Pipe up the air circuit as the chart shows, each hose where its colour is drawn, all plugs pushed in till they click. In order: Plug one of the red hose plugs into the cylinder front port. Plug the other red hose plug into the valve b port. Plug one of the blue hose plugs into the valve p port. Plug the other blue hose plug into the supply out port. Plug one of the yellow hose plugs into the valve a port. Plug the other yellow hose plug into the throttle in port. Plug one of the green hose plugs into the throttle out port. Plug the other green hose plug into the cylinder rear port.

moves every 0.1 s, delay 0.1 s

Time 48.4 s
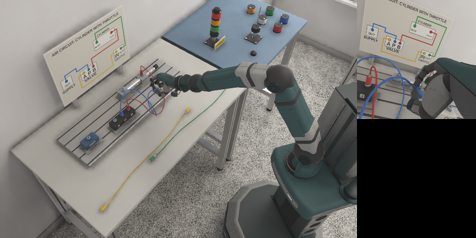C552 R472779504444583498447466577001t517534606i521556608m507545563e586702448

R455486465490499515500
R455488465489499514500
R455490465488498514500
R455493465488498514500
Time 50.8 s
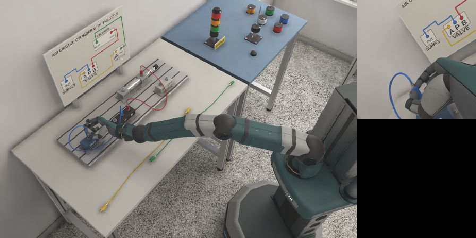C552 R404786452412514455453484587002t520534606i519557608m507545563e545755437

R500503500505500502500
R500504500503500501500
R500505500
R500505500
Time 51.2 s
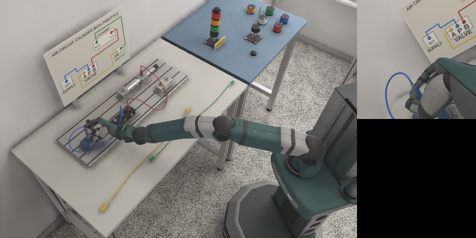C552 R404788452411516456454478586002t520534606i519557608m507545563e545757437

R500505500t500510494
R500505500499500500500
R500505500498500499500
R500506500497500498500
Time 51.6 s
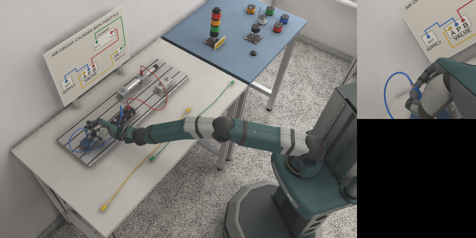C552 R404790452411515456454478586002t520534606i519557608m507545563e544759437

R500506500497500498500
hold
R500505499
hold
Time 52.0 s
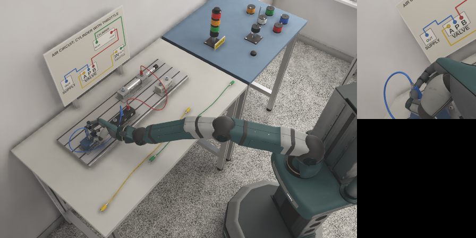C552 R404790452412515456453481586002t520534606i519557608m507545563e544758437

hold
R500505500
R500506500499500499500t500516491i503485491m500500501
R500508499497500498500t501521487i504481487
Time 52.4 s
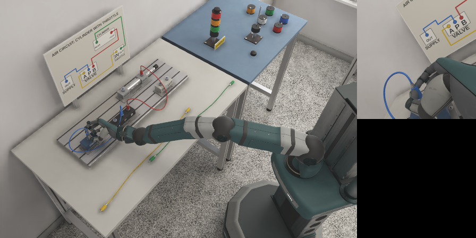C552 R404790452412515456453481586002t520534606i519557608m507545563e544758437

R500511499496500497500
R500512499495500497500t501522486i504479486m500500499
R500514499
R500516499500500499500
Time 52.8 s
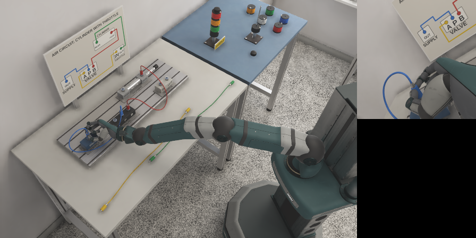C552 R404791451412515455453487587001t520535606i519557608m507545563e544758437

R500516500502500499500
R500516500
Ri505478484
hold
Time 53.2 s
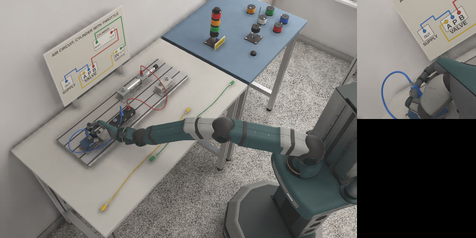C552 R404793451412515455453485587000t521536606i519557608m507545562e544760437

hold
R500505500500500499500t500511494i503488493
R500500500500500500500t501500500i500499500
R500499500t500498500i500502500
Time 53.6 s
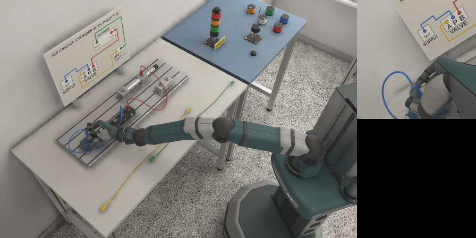C552 R404792451412516455453485587001t521535606i518557608m507545562e544759437

Rt500496501i500504500
Rt499492500i500509499m500499503
R501499501t497491500i499509499m500499506
R509498505500501500500t497497500i499505500m499500507
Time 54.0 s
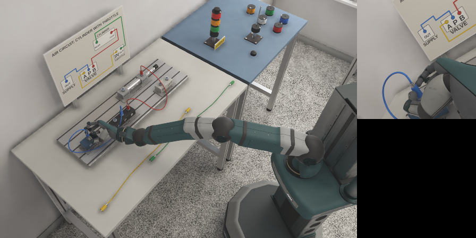C552 R404792451412515455453485587011t520529607i518564608m507544564e544759437

R517496508t498499500i499502500m499500506
R522490509500502499500m500500506
R522484508501502498500m500500504
R520471504502501496500
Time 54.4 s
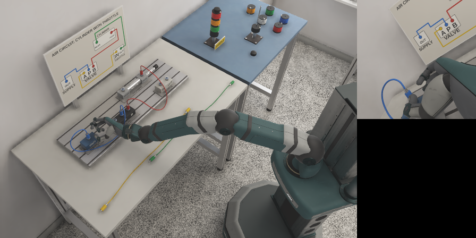C552 R412788455411517457455485588015t518526606i517568608m506543573e548745438

R519459498504500494500m500500501
R520453488506498490500
R519458476507496486500
R515478461509493483500
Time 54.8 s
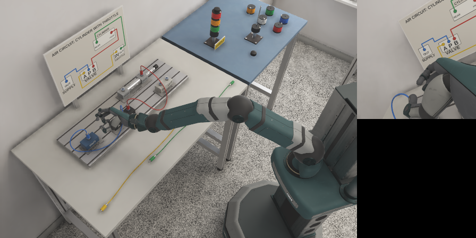C552 R421771451416532457451485586015t518526606i517568608m506543574e559723435

R512500449511490482500
R509513445511488482500
R508516444511488483500
R507518444511487484500
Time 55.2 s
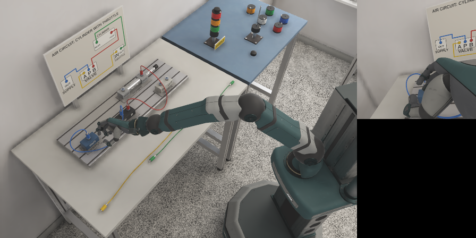C552 R426774431432556453436486576015t518526606i517568608m506543574e562717430

R507518444511486484500
R508518443511485484500
R508519445511485485500
R506523451510486487500
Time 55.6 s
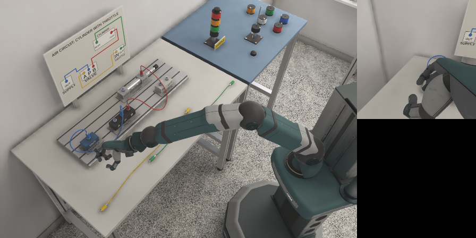C552 R431784405462580453417493556015t518526606i517568608m506543574e560719420

R505527458508488489500
R504532469506491492500
R503535479504494495500
R502533488502497497500
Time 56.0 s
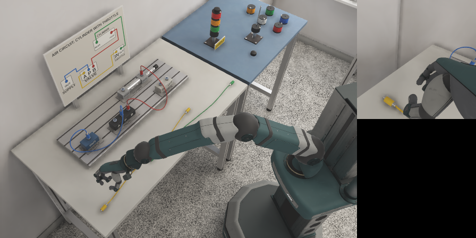C552 R433796392478588457410499543015t518526606i517568608m506543574e557725415

R500527495
R500514499500500500500
R500504500
hold
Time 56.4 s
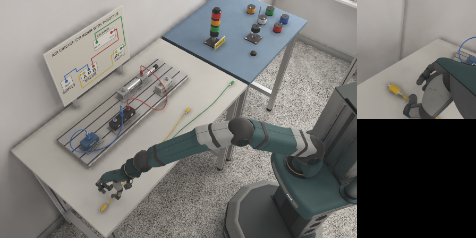C552 R434805390481588457409500542015t518526606i517568608m506543574e554730414

R500500500
R499501499
R497503492500499500500
R494505485500498500500
R492509481500497500500
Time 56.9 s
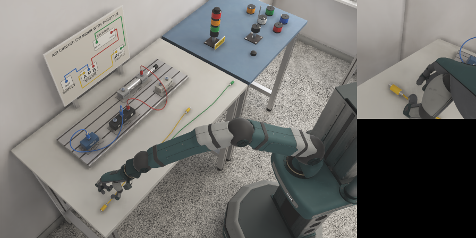C552 R433806388481588457409500541015t518526606i517568608m506543574e553731413

R491511480500497500500t500505500i501495500
R494513486
R497513493i501495500
R499509497t500502500i500495500
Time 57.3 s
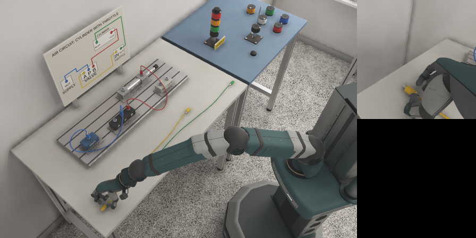C552 R430811381483588457407500538010t518529606i518565608m506543574e550739410

Ri500495500
Rt500502500i500495500
Rt500503500i501495500
Rt500500499i500499500
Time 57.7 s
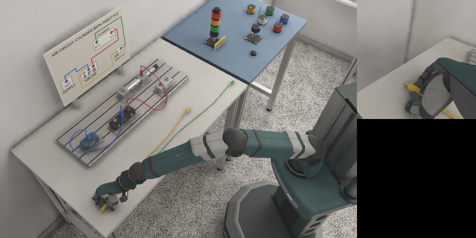C552 R430813380482588456407500538005t518531607i518559608m506543574e549740410

Rt501507496i502492495m500500499
Rt502516491i503485490m500500497
Rt503521488i504481486
Rm500500497
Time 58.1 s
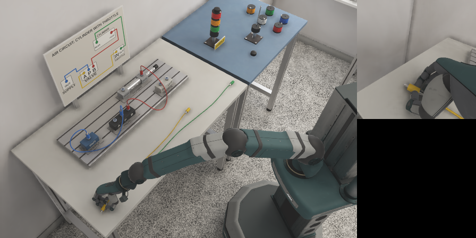C552 R430813380482588456407500538001t518534605i519557607m506543572e549740410

R500493500502498501500t503521488i504479486m500500497
R500482501504496502500m500500497
R500471506508492504500m500500497
R500463515513489507500
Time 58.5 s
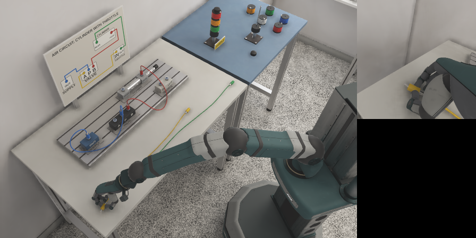C552 R430809380482589458406498535001t517535606i519557608m506544569e550738410

R501463526517486508500i505479484m500500497
R501468535521486509500
R501471539522486509500m500500497
R501472541523486509500
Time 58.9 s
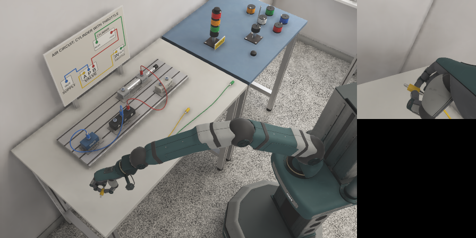C552 R430793394476595481403478510001t517535606i518557609m506544565e556727415

R501474542524487508500
R501476543524488508500m500501499
R501478545525489508500
R501481548526490507500
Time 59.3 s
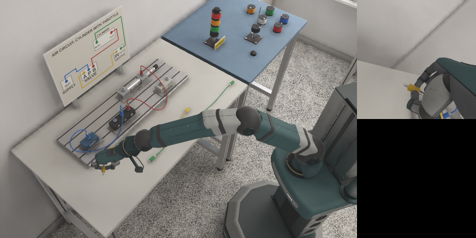C552 R430783411466594506407468485001t517535606i518557609m506544563e559721420

R501484550526491506500
R501486551527492506500
R502490554527493505500
R501493557527494504500
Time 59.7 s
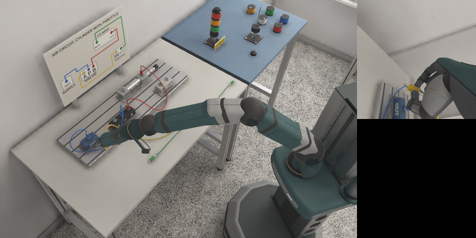C552 R429775433454581536414470459001t517535606i518557609m506545563e563717426

R501496558527495503500
R501499559527496503500
R502502556526497502500
R501505551523498501500
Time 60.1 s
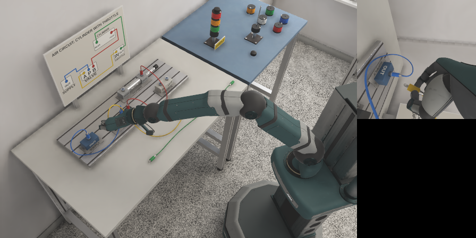C552 R429772458446558561420485442001t517535606i518557609m506545563e563717433

R501513539518499501500
R501523526512499501500
R501527514507500500500
R501526507t503523485i505478483
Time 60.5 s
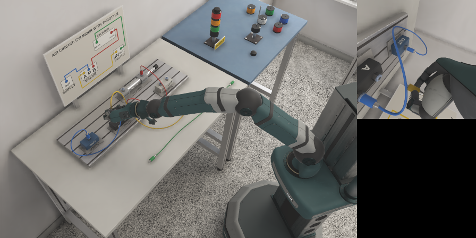C552 R430779476444538573421501438001t517535606i518557609m506545563e560722439

R500518502
R500508500500500501500
hold
hold
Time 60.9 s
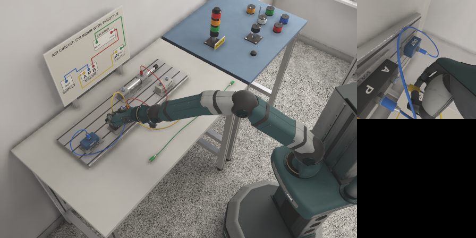C552 R430785477443537574421502439001t517535606i519557609m506545563e559724439

hold
R500505500499500499500
R501509500498501499500
R500509501
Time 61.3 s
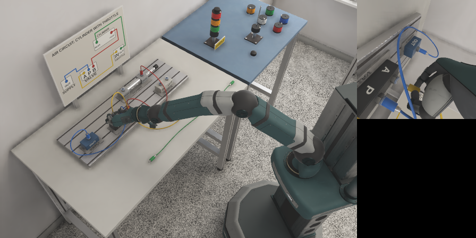C552 R430786477444538573421502439001t517535606i519557609m506545563e559725439

R500506500
R500505500
R500505500
R500505500500500501500
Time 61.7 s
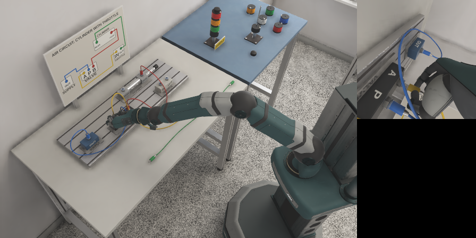C552 R430789477444539573421501439001t517535606i519557609m506545563e558725440

R501506500499501502500
R501507500498501502500
R501508500498501502500
hold
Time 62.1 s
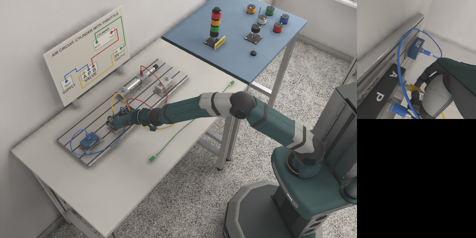C552 R430790478444538573420497440001t516535606i518557609m506545563e557726440

hold
hold
R501507500499500501500
R501510500498501502500
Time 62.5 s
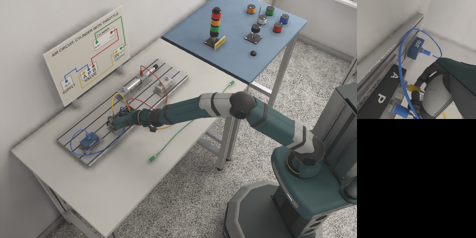C552 R430790477443538573420496440001t516535606i518557609m506545563e557726440

R501512500497501502500
R501514501497501502500
R501516501498501502500
R501516501498501501500
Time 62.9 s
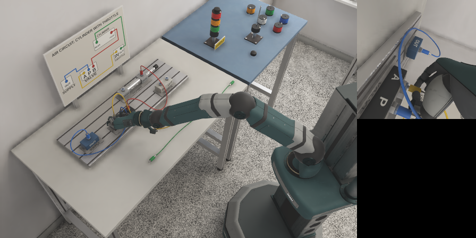C552 R430791477442538572420489442000t514536606i518557609m506545563e557727440

R500516501
hold
R501512500500500499500
hold
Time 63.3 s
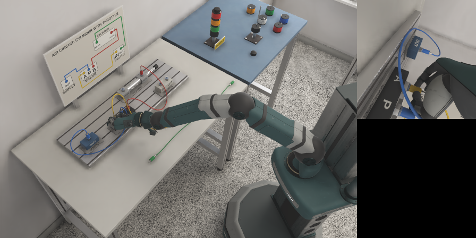C552 R430792478442538572419487442000t513536606i518558609m506545563e557728440

hold
R500506500500500499500t507521486i505477483
R500501500500500500500t506515491i504483488m500500502
R500499500t505503499i501497496m500499507
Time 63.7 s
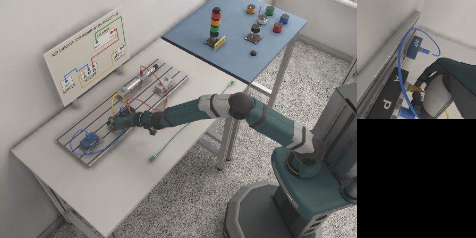C552 R430792478442538572419487442000t514535606i518557609m506545563e557727440

Rt503494501i499507498m500498508
Rt503492502i499509499m500500505
R501499498t502491502i499509500m500500502
R505496492500499501500t501494500i499504501m500500502
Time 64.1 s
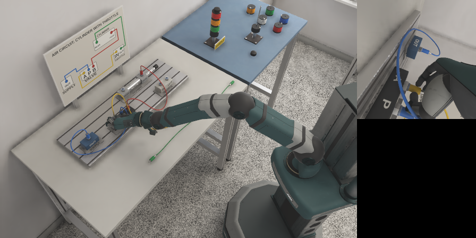C552 R430792478442538572419487442010t517529607i518564607m506543571e557727440

R511492487t500494498i499503500m500500504
R515488484499498499500i500501500
R516482485498499499500
R516471489496500498500
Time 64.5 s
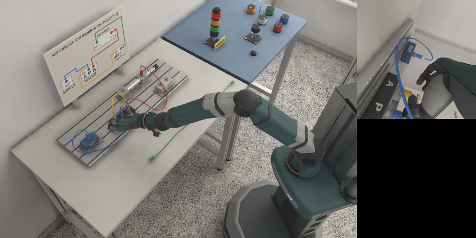C552 R435788472441539571421487441018t518523606i517568608m506543574e560722438

R518461493492502496500
R525458500488504495500t500501501
R533462507484507493500t500503501
R541479516481510492500
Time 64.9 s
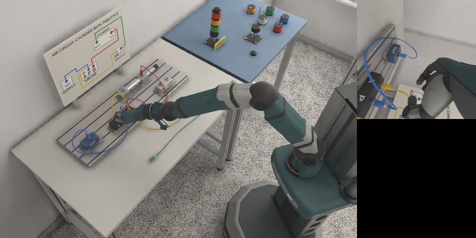C552 R447770470448555566416483448017t518524606i517568608m506543575e575706435

R547498523480513492500
R548510527481515492500
R548515529481516492500
R548517529481517492500
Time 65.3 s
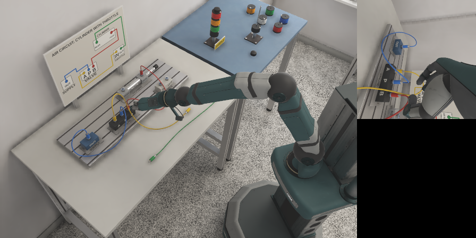C552 R466772478465574557407481469016t518525607i517568608m506543575e585699436

R548517529482518493500
R549517530482519494500
R549517531482521494500
R549518531482521494500
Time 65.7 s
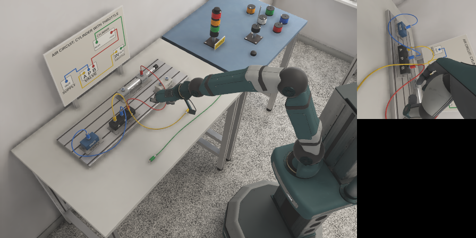C552 R487780489486590541401485500016t518525607i517568608m506543575e593695438

R547519529484521495500
R542521526486520496500
R535526523488517496500
R526533518491513497500
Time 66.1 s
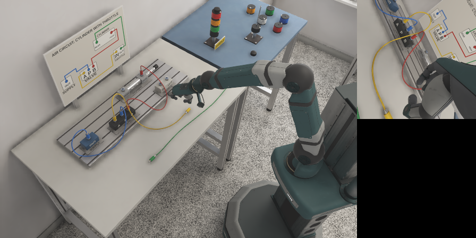C552 R508790500503598518406496535016t518525607i517568608m506543575e598694442

R518536512495509498500
R511533507497504499500
R505526504499502499500
R502514502
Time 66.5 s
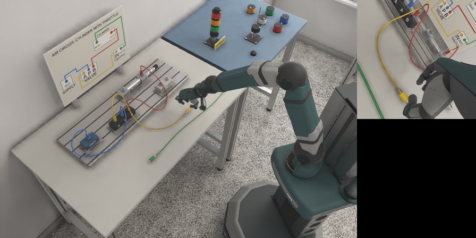C552 R513803503506599512409500542016t518525607i517568608m506543575e595697446

R501505501
hold
hold
R499507499502498500500
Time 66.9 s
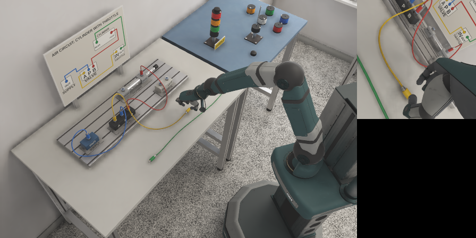C552 R513806503506599512410500543016t518525607i517568608m506543575e593698448

R499514498503496499500t500504500i501495500
R500516499502496499500
R500515499501498499500i500496500
R500509499501499500500t500503500
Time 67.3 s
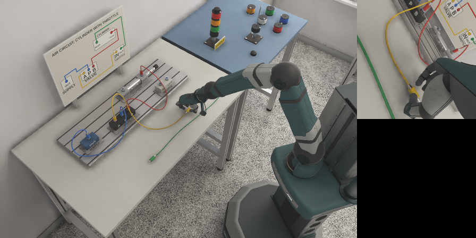C552 R513811503507599515408500539010t518528607i518564608m506543575e591699449

R500503500501499500500t500500499i500498499m500500499
R500500500502497499500t500504498i501494498m500500497
R500500499505494498500t500500499i500498499m499500500
R499500499508489498500t500504499i500496499m500500498
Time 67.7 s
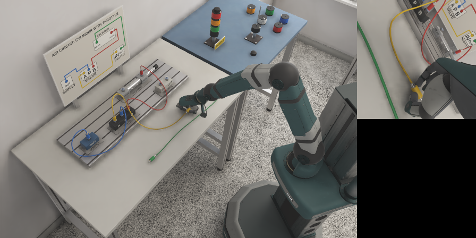C552 R513813503507598520406500533005t518532605i518560606m506543573e590700449

R500500499510487497500t500499501i500503501m500500502
R500500498511486497500
R500500498512486498500t500502500i500498500m500500501
R500500499510489499500t501512495i502488495m500500498
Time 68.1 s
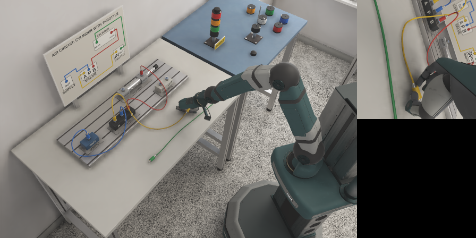C552 R513812503506594535401500516006t518531606i518562607m506543574e590700449

R500500499507493499500t502520489i503481489m500500497
R500500500504496499500t503520488i504482489m500500497
Rt502521487i503482488m500500497
Rt503522487i503481489m500500497
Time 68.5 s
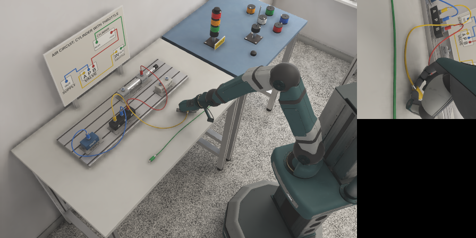C552 R513812503503590544400500506002t518534606i519558606m506543571e590699448

Ri504481488m500500497
Rm500500497
hold
Rt502521485m500500497
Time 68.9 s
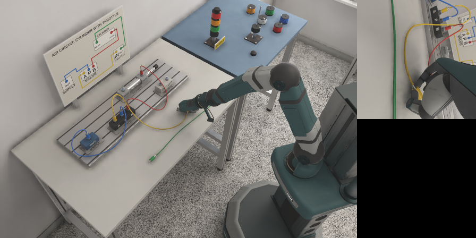C552 R513812503503590544400500506001t519535607i518558607m506543567e591699448

hold
R500499500500501501500t502520486i504482488m500501497
R500489500498503503500t501517489i503484490
R499478502497506505500t501515490i503486491
R497470505494512510500t500513491i502487492m500501499
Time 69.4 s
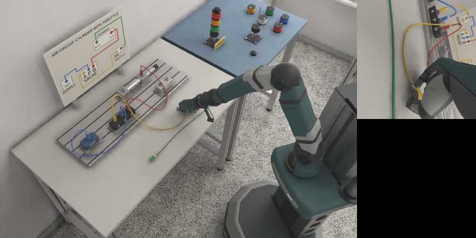C552 R513811503502590543400499508001t519535606i519558607m506544563e592699447

R494468509490517514500t500512492i502488493
R493472512489519516500t500512493i500489494
R492478513489518517500t502510494
R490481514489518517500t503510495i497490494
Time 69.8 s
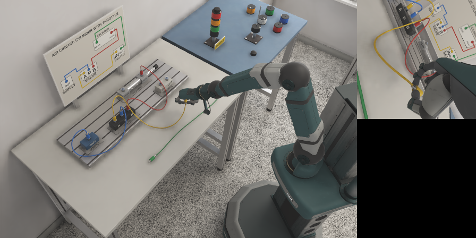C552 R510797507491595529409480535001t516536605i520558608m506545563e598695445

R490483515488518518500
R490485516488517519500i502490494
R490486516488517519500t502510495
R490487516488516519500
